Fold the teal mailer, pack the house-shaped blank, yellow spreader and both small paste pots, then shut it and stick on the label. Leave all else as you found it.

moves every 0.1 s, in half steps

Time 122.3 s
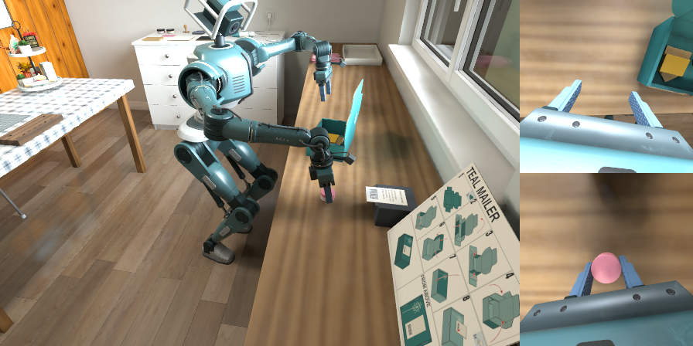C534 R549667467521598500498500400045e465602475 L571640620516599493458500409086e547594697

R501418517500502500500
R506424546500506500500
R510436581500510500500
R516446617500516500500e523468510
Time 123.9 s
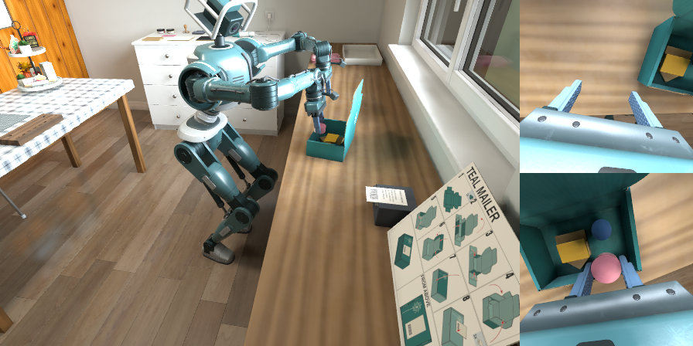C534 R555651554519598491459500409045e499590500 L571640621516599493458500409086e547594697

hold
hold
R500500500
R503522498
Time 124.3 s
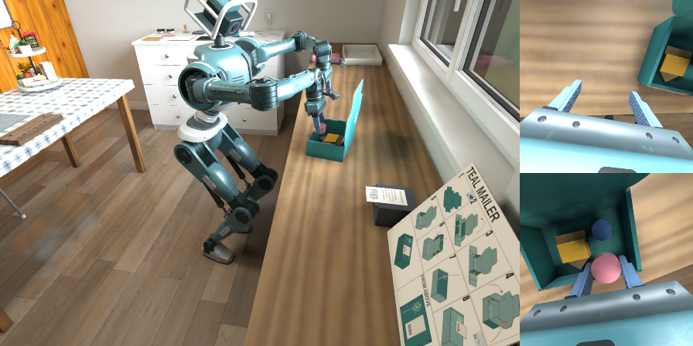C534 R555652554519598491459500409045e499590500 L571640620516599493458500409086e547594697

R511558494
R512584493
R508586497
R503568500500502500500
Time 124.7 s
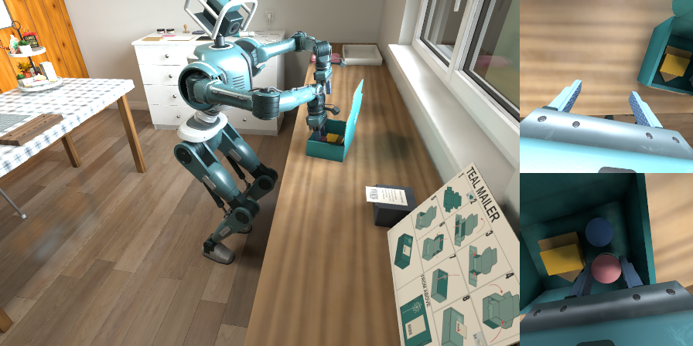C534 R557668553519598491459500409045e501598500 L571640620516599493458500409086e547594697

R500546500e504520505
R500524500e501504502
R500510500
R500502500
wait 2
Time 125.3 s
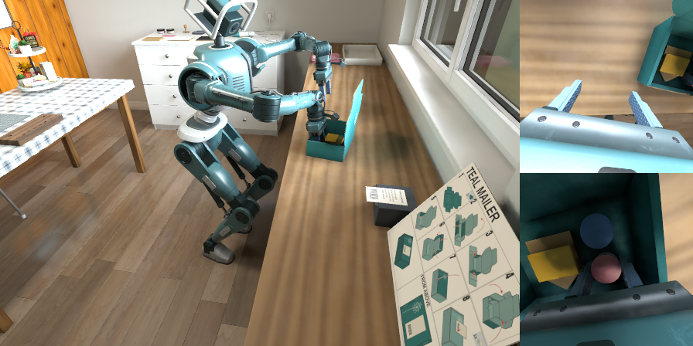C534 R557672553519598491458500409045e501601501 L571640620516599493458500409086e547594697

R500502500500500500516 L503504475500534500460
R500500500 L507510451500566500460e518500471
R500482500 L507514438500584500460e522498463
R498454501 L506512439500588500468
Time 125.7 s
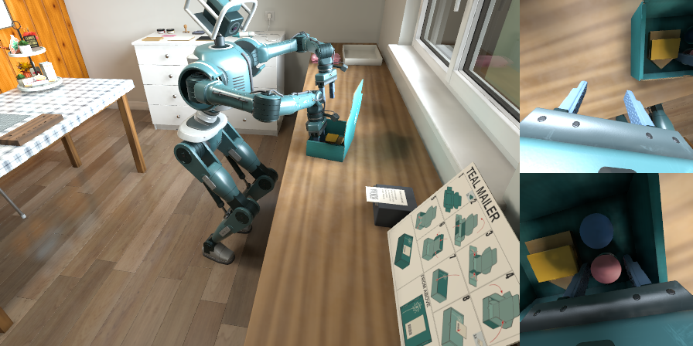C534 R557671553519598491458500409061e501600501 L572642612512599488428500431063e550594693

R494420502 L506512439498590501500
R491400502500498500500 L507512441500590500500
R492392499500492500500 L506512439500590500500
R494396492500482500500e482450486 L506512439500588500500
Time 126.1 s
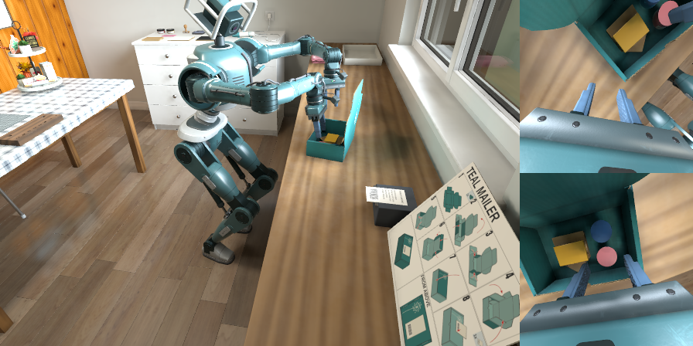C534 R556652553520598492460500408061e499591499 L574644600502599484401500489040e555596682

R494400477501458502500e465452472 L507514438497586500500
R495402461503432500500 L507512444499580498500
R495410448504412499500 L503508465500550500500
R498418443504404499500
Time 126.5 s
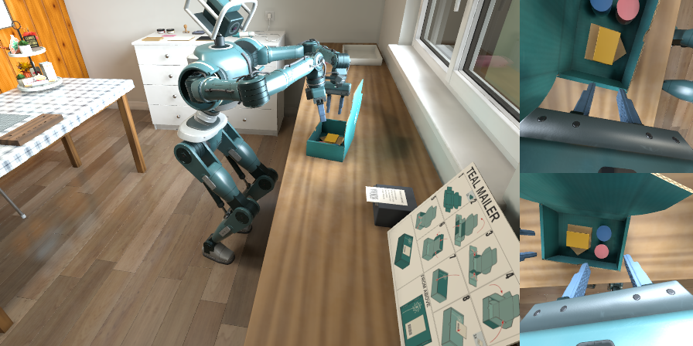C534 R555632546522598503503503400061e490584492 L575646589493599485409500540040e558598670

R504430443503408500500 L502500499499502498500
R516440446503418500500 L501500502499500498500
R538448445503422500500
R555456444504424499500e528490526
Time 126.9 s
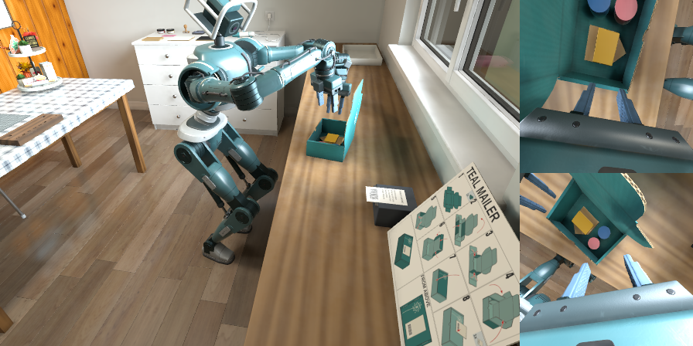C534 R559618534516597518560505420061e487584489 L575646589493598484409500542040e558598670

R562468449503432498500
R563476453502442499500
R559484459502448499500
R539490475500466497500
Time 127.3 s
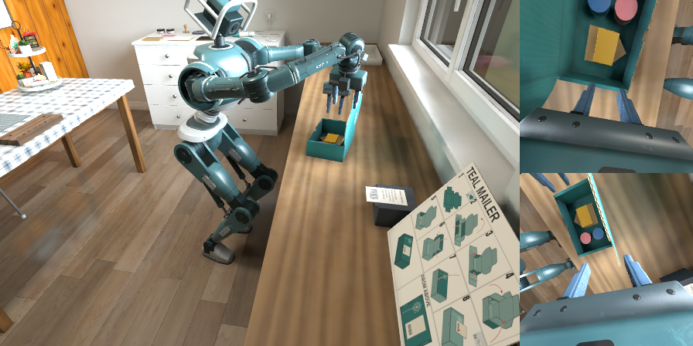C534 R572612524507596526588506453061e497582500 L575646589493598484409500542040e558598670

hold
hold
hold
R510508523498500497479 L498526501
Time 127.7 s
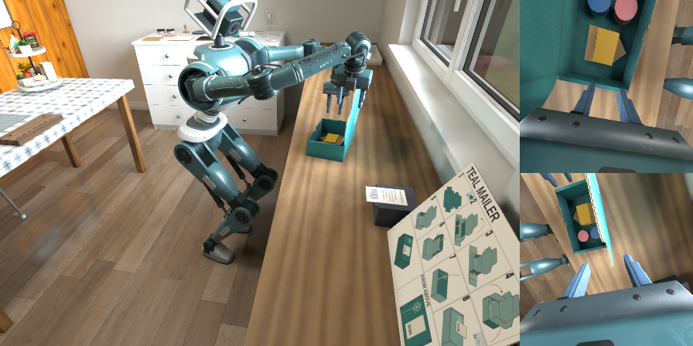C534 R574612522506596526591505459061e499582502 L575646589493598484409500542040e558598670

R517516545496500495500 L498550504
R520518558 L498554504e500514503
R521512552499500498500 L498536501e500508500
R520506548 L500516500
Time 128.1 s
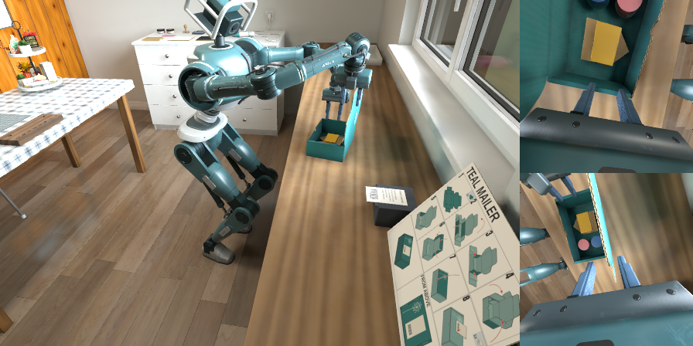C534 R577614533508597524591502459040e502583506 L575654589493598484409501541040e558601671

R522506544
R515504529
hold
hold
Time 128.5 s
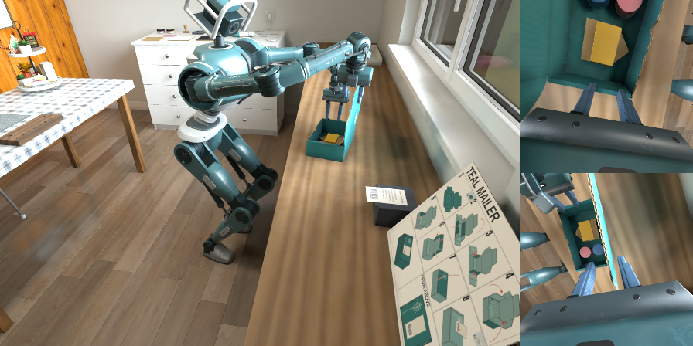C534 R580615539509597524591502459040e505583510 L575654589493598484409500541040e558601671

hold
R503502500500500500460
hold
hold
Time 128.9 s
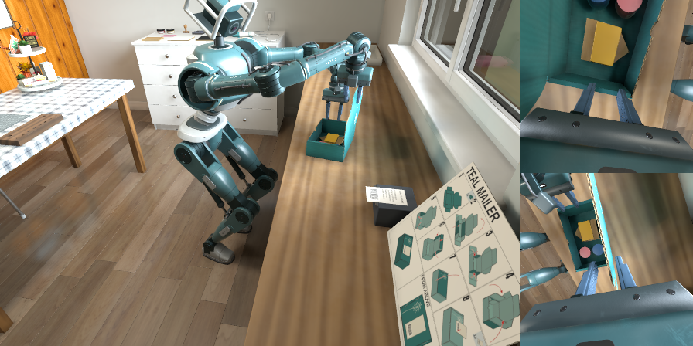C534 R580615539509597524591502459028e505583510 L575654589493598484409500541040e558601671

hold
hold
hold
hold
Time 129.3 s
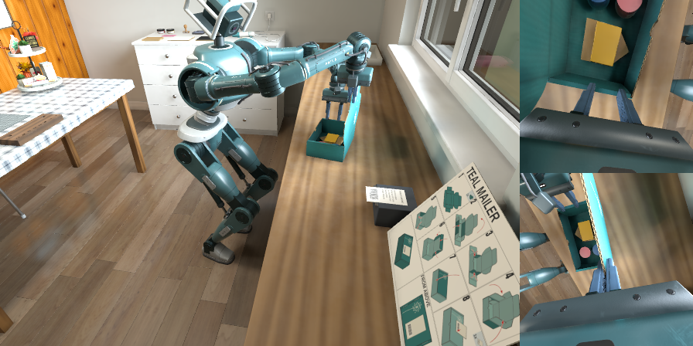C534 R580615539509597524591502459002e505583510 L575654589493598484409500541040e558601671

hold
R502500499499500496500
R500500500491500479500e473496460
R497502500483500462500
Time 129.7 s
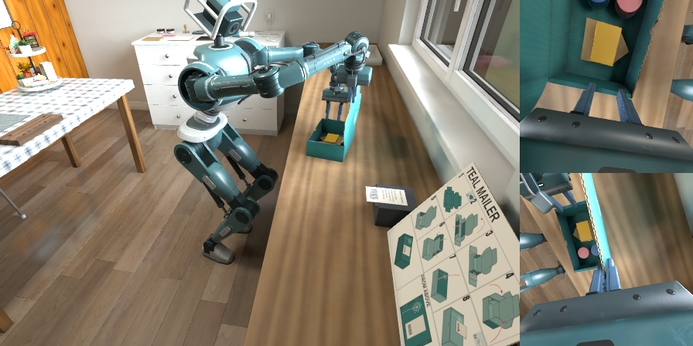C534 R580615539515597522591496459002e503583507 L575654589493598484409500541040e558601671

R493502501478500453500
R494504499474502444500
R494504499468502434500
R494506499464502429500
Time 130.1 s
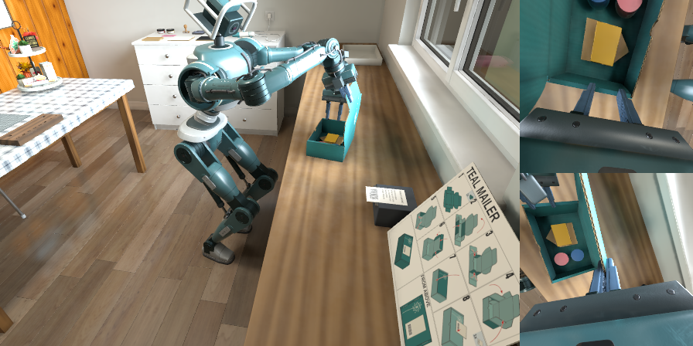C534 R578616540551586506581454463002e491584493 L575654589493598484409500541040e558601671

R494508499463502427500
R496508498464502429500e468512472
R499508498467502432500e484524482 L498516501
R500508497469502435500e497544490
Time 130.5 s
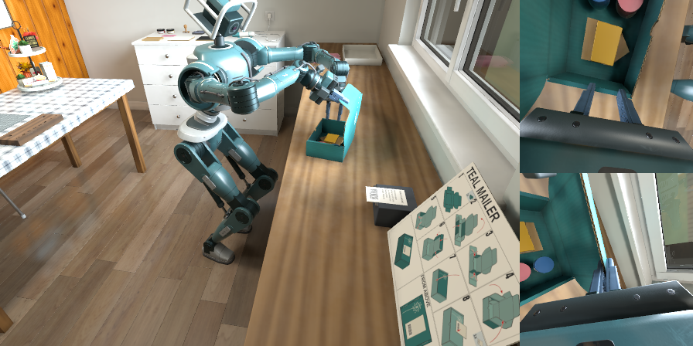C534 R575618541586550490547414479002e484588486 L575654589493598483409501541040e558601671

R500508497469502435500e506560498
R502508496470504432500e512570503
R505508496468504431500
R502508496467504429500
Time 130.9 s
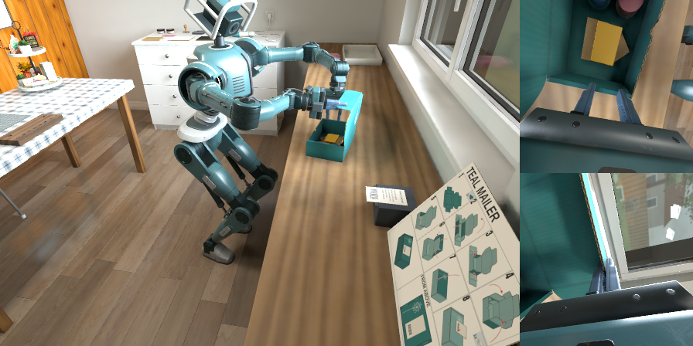C534 R575621541599503485503400499002e485602486 L575654589493598483409501541039e558601671

R503506498467504426500e521572524
R503506498470502429500
R502502499480502452500
R500496500494502482500
